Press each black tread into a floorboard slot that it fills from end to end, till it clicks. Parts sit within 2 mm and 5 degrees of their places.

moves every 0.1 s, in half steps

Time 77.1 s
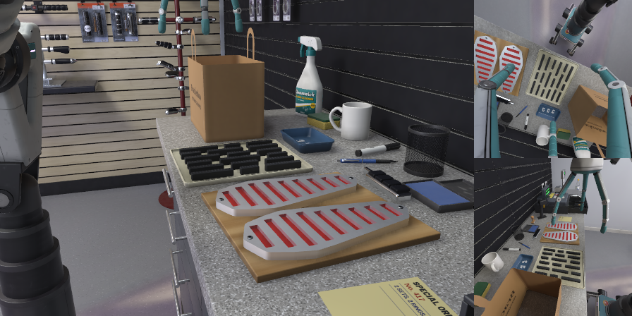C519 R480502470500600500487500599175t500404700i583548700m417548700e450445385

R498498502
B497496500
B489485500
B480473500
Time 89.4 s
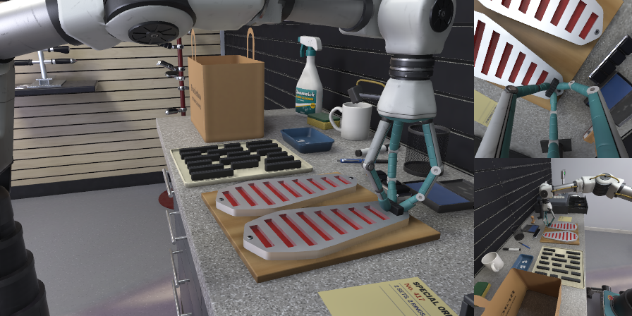C519 R560570401500600500595500531014t500488700i511508699m489508699e470489379

R498496502t500501500i500499500m500499500
Rt500500501i500499500m500499500
R500496504t500499500i501500500m499500500
Rt500500499i501501500m499501500
R498496502t500499499i502501500m498501500
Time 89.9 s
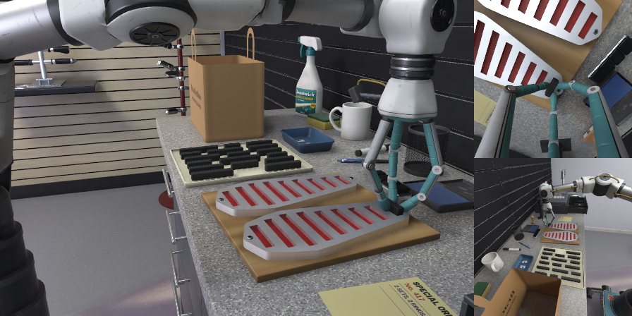C519 R561569401500600500595500531018t500485701i513509699m488509700e470490380

R496492502t500499500i503501500m497501500
R496482502t500493500i505502500m495502500
R494472504t500493499m495501500
R486468512500496500500t500496499
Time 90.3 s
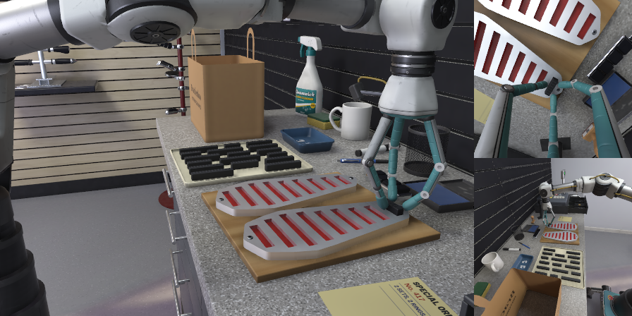C519 R561568401500600500595500531029t500478700i517511699m483511700e470489380

R472472524500488500500i501500500
R447480545500476500500e483466468
R425486567500466500500
R405490584500456500500
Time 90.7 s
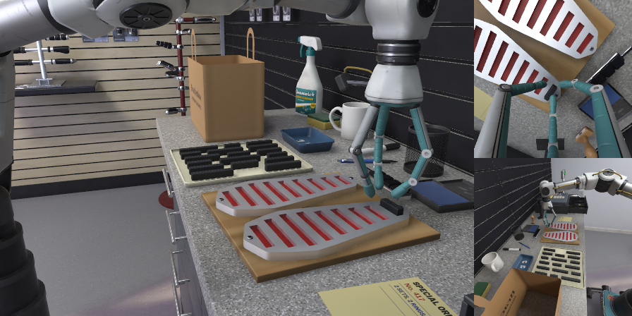C519 R555565406500600500591500541030t500478699i518511699m482511700e468484375

R390494598500450500500
R384496602500448500500e479470466
R382496606500446500500e480470478
R380496608502446502500e486474490
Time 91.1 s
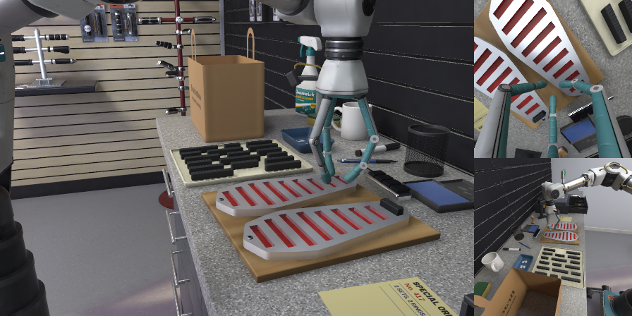C519 R541564419501600499579500561030t500478699i518511699m482511700e464478369

R380498608502446502500e492478500
R382498606502446502500e494480506
R382498606500446500500
R382498606500444500500
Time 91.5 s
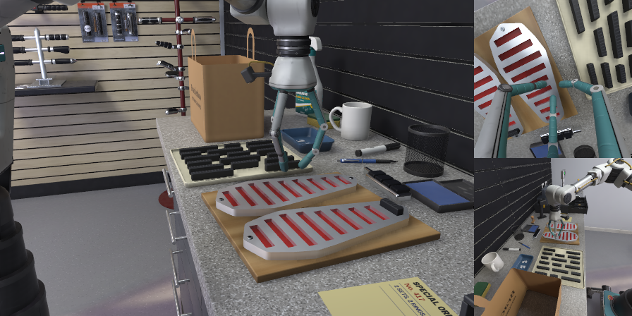C519 R521564438501600500556500583030t500478699i518511699m482511700e462473369

R382498606500444502500
R382498606500444502500e505488536
R384498606500446502500e507488544
R382498606500446500500e507486550
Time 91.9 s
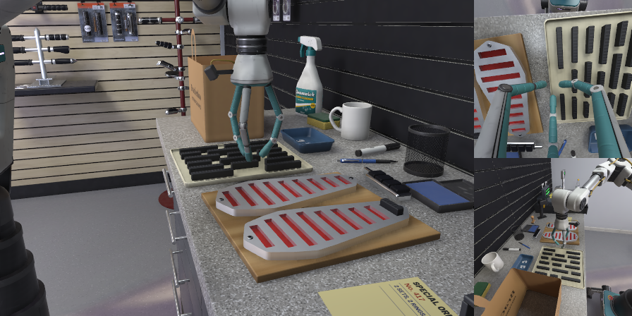C519 R505564452501600500532500595030t500478699i518511699m482511700e463471375

R382496606502446500500e509490556
R382498606502446502500e509490564
R384498606502446502500
R392500598500450502500
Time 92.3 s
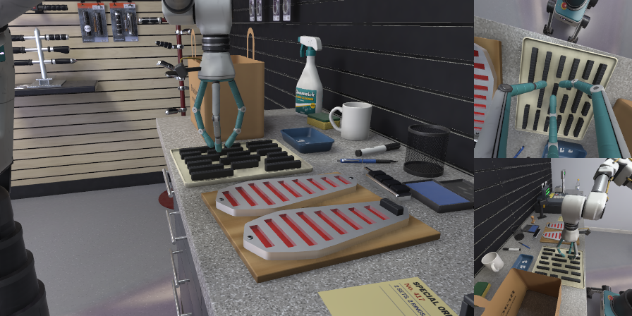C519 R485564471500600500500500600030t500478699i518511699m482511700e464468385

R402502588500454500500
R419510571500462500500
R439516555500472500500
R457522537500482500500e507512532
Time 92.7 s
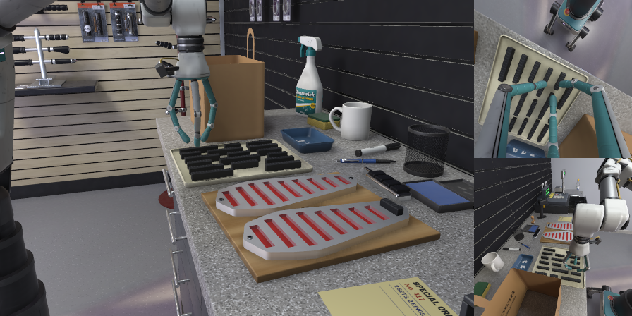C519 R472565483501600500478500597030t500478699i518511699m482511700e465469395

R474524524500490502500e506510522
R486518512
R492512506
R496504502502498500500
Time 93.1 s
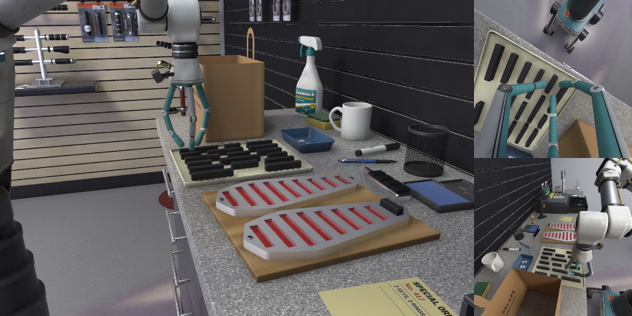C519 R469568486500600500473500596030t500478699i518511699m482511700e465470398

hold
hold
R498498502
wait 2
R498510502
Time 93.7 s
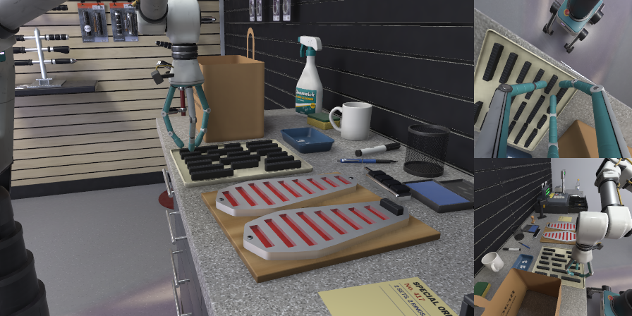C519 R469569486500600501473499596030t500478699i518511699m482511700e466470397

R498520502498500500500
R498526502
R498524502
R498516502
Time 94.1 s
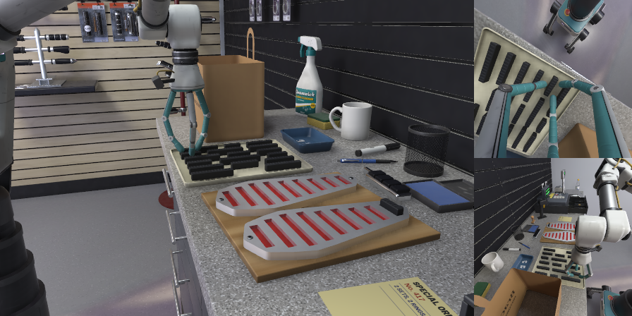C519 R469572486500600500473500596030t500478699i518511699m482511700e466472399

R498510502
hold
hold
hold
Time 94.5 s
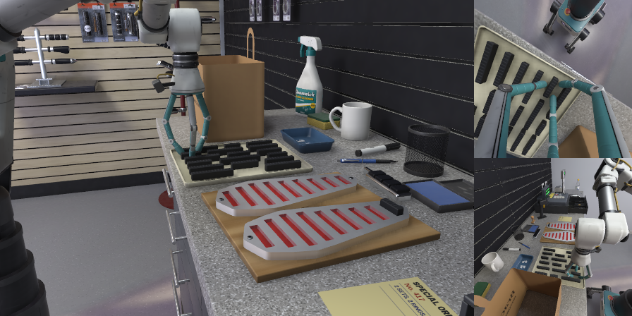C519 R469574486500600500473500596030t500478699i518511699m482511700e467472399

hold
Rt500511500i493496500m507496500
hold
hold
Rt500506500i496497500m504497500
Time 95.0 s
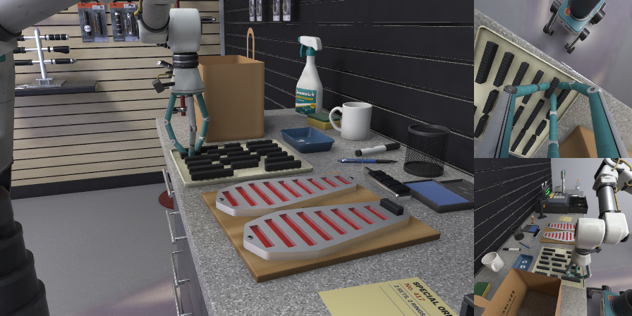C519 R469574486500600500473500596018t500486700i513509700m487509700e467472399

Rt500509499i495495499m505495498
Rt500512498i494493498m507493497
Rt500514496i493492497m507492496
Rt500515494i493490496m508490496
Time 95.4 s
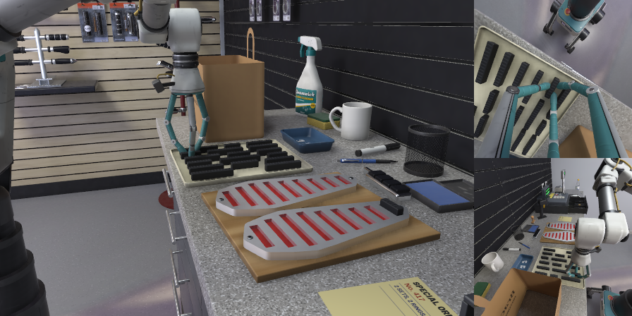C519 R469574486500600500473500596015t500487701i512508700m488509700e467472399

Rt500516492i492489495m508489495
hold
hold
hold
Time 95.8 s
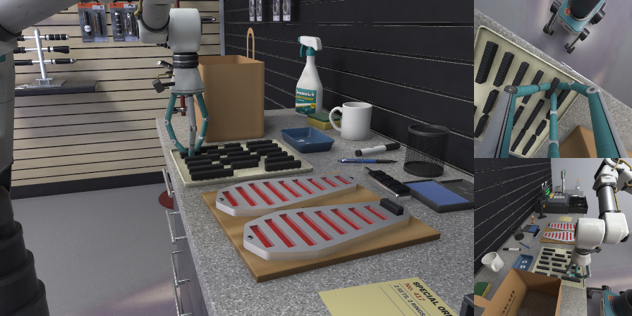C519 R469574486500600500473500596014t500488699i512508699m489508699e467472399

hold
R498480500
R500462500
R508444492500506498500e488476480
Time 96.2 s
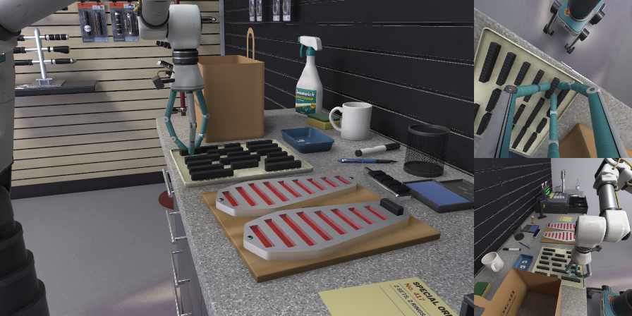C519 R469571486500600500473500596014t500488699i512508699m489508699e466472398

R518440480500512500500e487474470
R541448457500524500500e487478450
R561462435500534500500e489488434
R581478415500544500500e489494424
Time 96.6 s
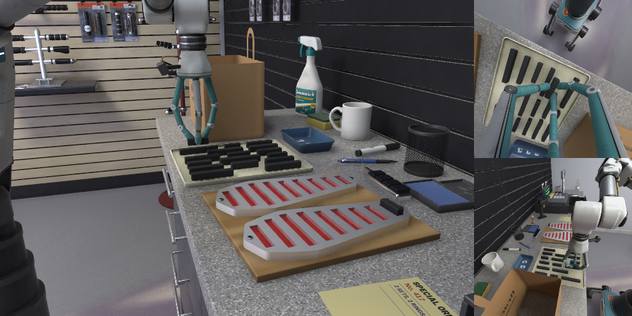C519 R475563479500600500485500599014t500488699i512508699m489508699e464468392

R592488402500548500500
R598494398498552500500
R600496394498554500500
R602498394498556500500e489514430
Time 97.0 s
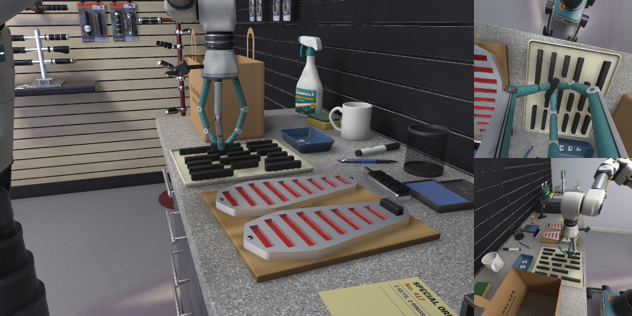C519 R489562465500600500509500600014t500488699i512508699m489508699e463469379

R602498394498556498500e487512434
R602498394498554498500e487512442
R600498394498554498500e491514452
R600498394500554500500e493518456
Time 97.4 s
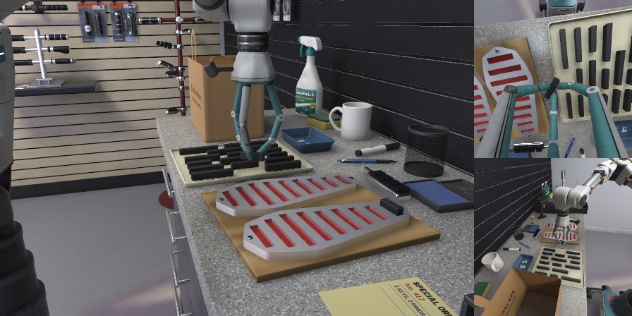C519 R507563446500600500541500591014t500488699i512508699m489508699e461470370

R602498394500556500500e493518460
R600498394500556500500e497520468
R600498394498554498500e500522476
R600498396498554498500e504522486
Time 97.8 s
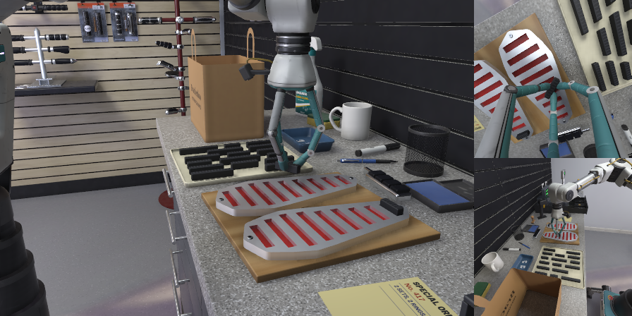C519 R523563429499600500566500575014t500488699i512508699m489508699e460473365

R602498394498554498500e508524494
R602498394498556498500e512526502
R600496396498554498500e516528510
R592498402498550498500e520528518
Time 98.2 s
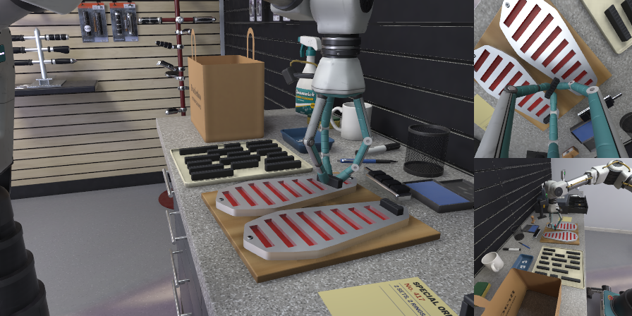C519 R539563413499600500585501552014t500488699i512508699m489508699e461477364

R583498413498546498500
R565502429500536498500
R551506447500528498500
R533514465500518498500
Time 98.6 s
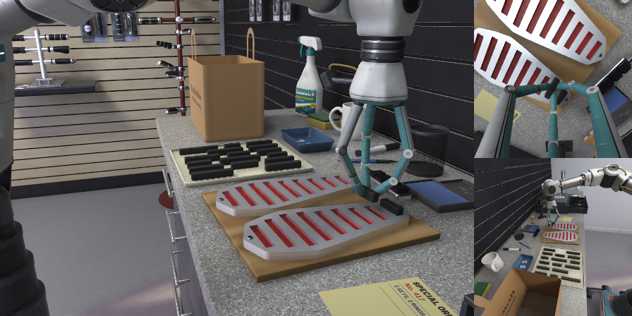C519 R550564401500600500594500535014t500488699i512508699m489508699e464481367

R518518480498512500500
R508516492
R502512498
R498506500
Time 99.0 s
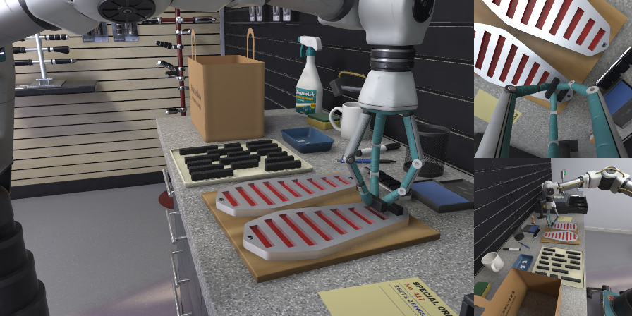C519 R552566400499600500595501531014t500488699i512508699m489508699e466483369

R496502500500500498500
hold
hold
hold
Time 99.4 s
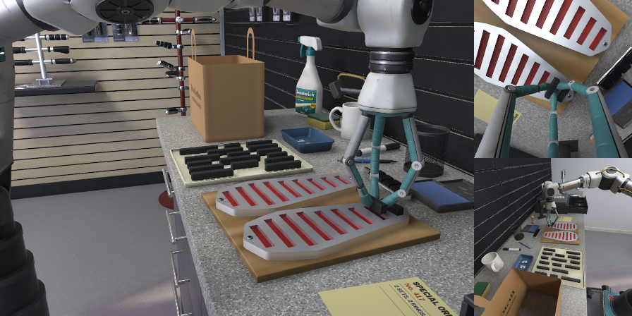C519 R552567399500600500595500531014t500488699i512508699m489508699e465483368

hold
R502500500
R506504496502500500500
R506508496
R504510498
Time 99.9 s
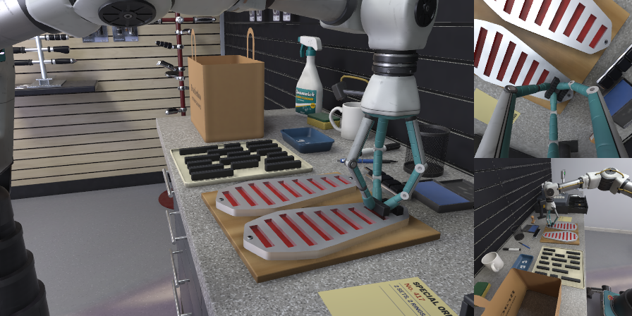C519 R553568399500600501595500531014t500488699i512508699m489508699e466484368

R500508500
R498506502
hold
hold
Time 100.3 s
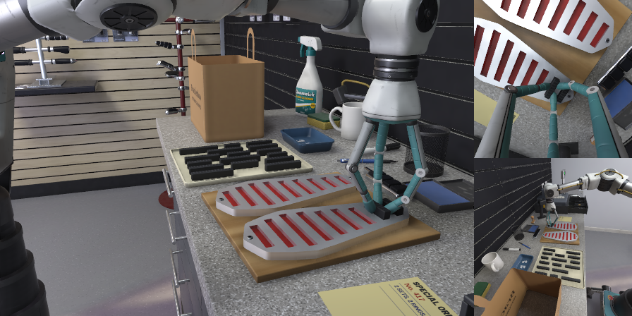C519 R554569399500600501595500531014t500488699i512508699m489508699e466485368

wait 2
Rt500501500i500499500m500499500
R498496502t500499500i500500501m500500501
Ri501500500m499500500
Rt500500499i501500499m499500499
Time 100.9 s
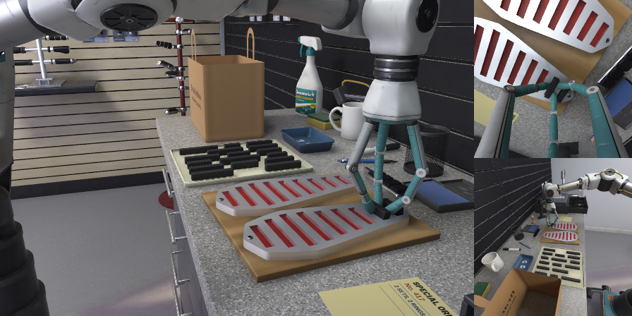C519 R554569399500600501595500531018t500485700i512509700m488509700e466485369

R498496502t500499499i502501499m498501499
R498492502t500498500i503501500m497501500
R498482502t500494500i506502500m494502500
R496472504i504501500
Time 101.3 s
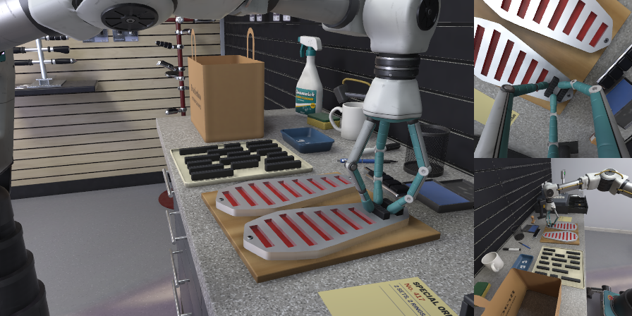C519 R554569399500600501595500531024t500482699i516510699m485510699e466485369

R486468510500496500500t500496500m497501500
R474472522500488500500i501500500e492484494
R451480541500474500500e486478482
R429488561498462500500m500499500e480474474
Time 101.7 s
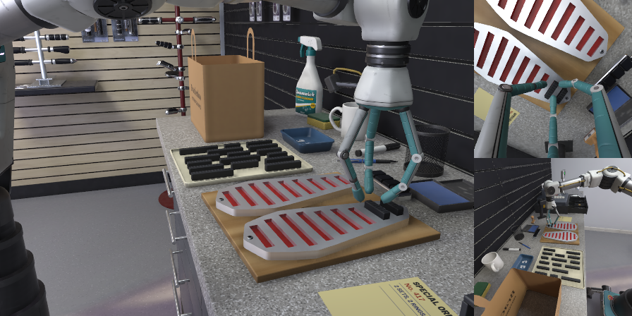C519 R551565401500600501593500536030t500479699i518511699m482511699e465482367

R411490580500452500500e478470472
R398494590500446500500e478472474
R392496596500442500500e480476478
R388498598500440500500e484482482
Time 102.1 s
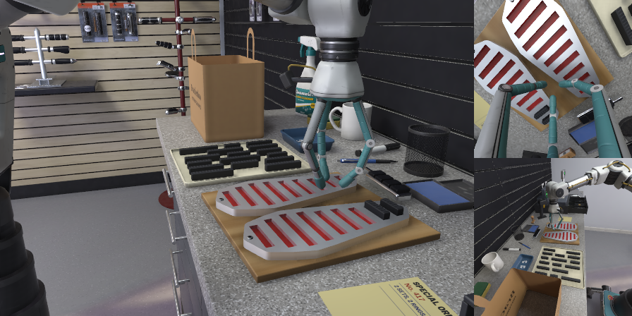C519 R537564414500600500580500560030t500479699i519511699m481511699e461477363

R388498598500438500500e490486490
R388496598500438502500e494486500
R388498598500438502500e496486506
R388498600500440502500e500486514
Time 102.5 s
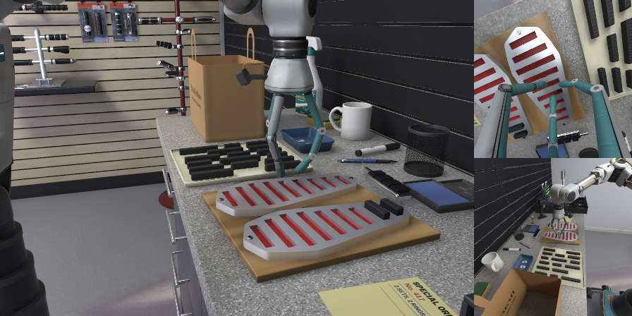C519 R518564431500600500553500585030t500479699i519511699m482511699e459474362

R388498598500440500500e502486518
R388498598500440500500e506490524
R388496598502440500500e507490530
R388498598500440502500e511492540
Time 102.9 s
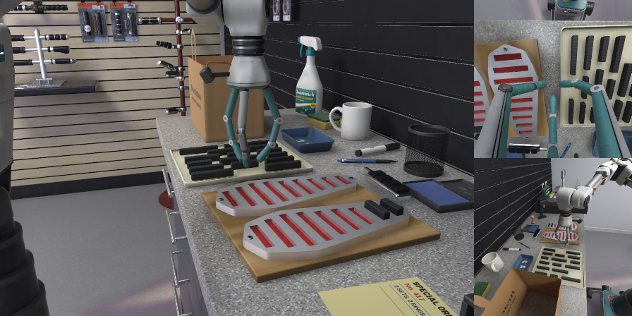C519 R501564446501600500523500597030t500479699i519511699m482511699e460471366

R390496598500440502500e511490544
R390498596500440502500e513490552
R398500590500444500500
R407504582500448500500
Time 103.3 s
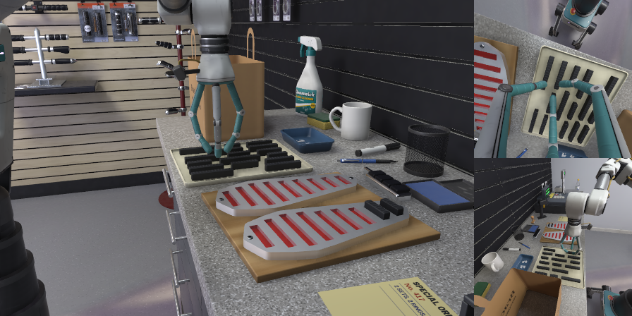C519 R485564460501600499492501600030t500479699i519511699m482511699e461469374

R425510567502458500500
R441516551502468502500
R461520533502480502500
R476520522500488500500
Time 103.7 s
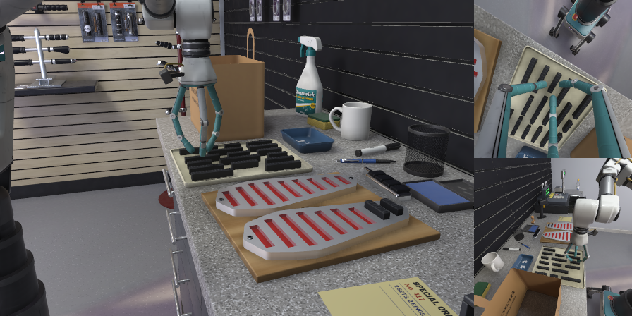C519 R476567468500600500475500597030t500479699i519511699m482511699e463469380

R486516512500494500500
R492512506
hold
hold
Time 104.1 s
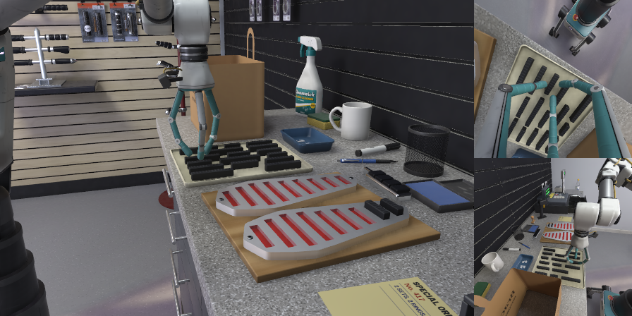C519 R475569469500600500473500596030t500479699i519511699m482511699e464471382

hold
R498498502
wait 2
R498508502
R498518502
R498524502e504508500
R498524502
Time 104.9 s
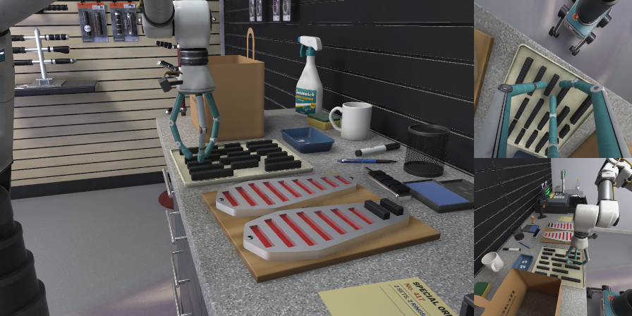C519 R475571469500600500473500596030t500479699i519511699m482511699e465472382

R498516502
R498510502
hold
hold
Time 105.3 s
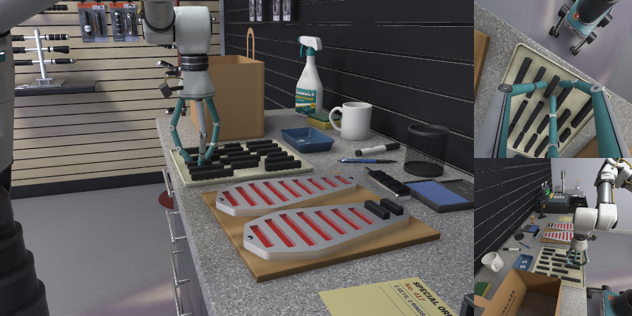C519 R475573469500600500473500596030t500479699i519511699m482511699e465472383

hold
hold
Rt500511500i493496500m507496500
hold
hold
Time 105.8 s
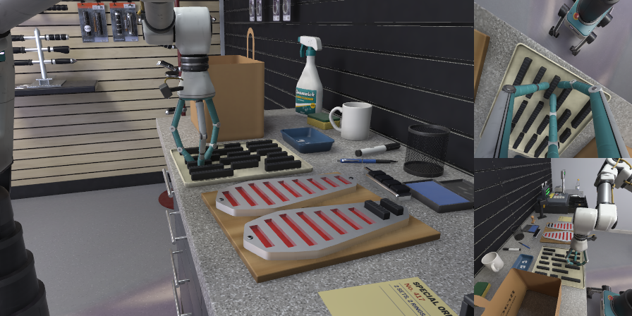C519 R475574469500600500473500596019t500486700i514509700m486509699e465472383

Rt500506500i495497500m505497500
Rt500509499i494495499m506495500
Rt500512498i492493498m508493499
Rt500514496i492491497m508492498
